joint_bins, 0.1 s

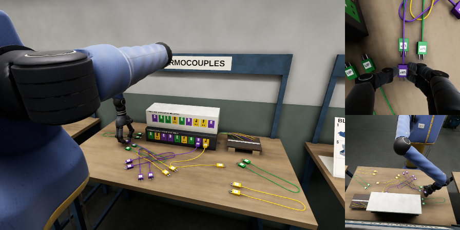R joints 93 4 -120 82 -68 9 6, 764 65 29, -7 -12 -99, -95 31 3, 19, tips 0 -20 176, 15 21 178, -15 21 177. Torso joints 823. Base. Camera -222 -562 667, 88 27 -38, 29 -96 -2

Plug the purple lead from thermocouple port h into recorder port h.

132 131 132 132 125 130 132 7 128 125 130 128 131 129 128 131 129 128 128 128 128
